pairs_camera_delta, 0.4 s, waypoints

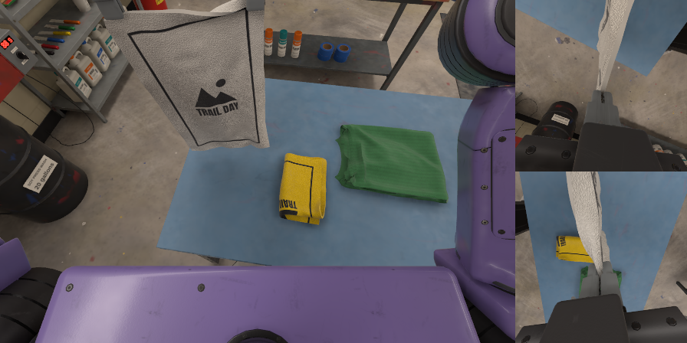R -5 -287 375, 0 45 89, -13 -88 45, 6. L -232 -260 358, 1 45 89, 14 88 -45, 3. Base. Head 0 63. Camera 1537, 0 -45 -89

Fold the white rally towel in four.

R: position x=+1 y=+0 z=-1 grip=+1 | L: position x=+0 y=+0 z=+0 rotation rx=+0.0 ry=+0.0 rz=-0.1 grip=-2 | base forward=+0 left=+0 turn_left=+0.1
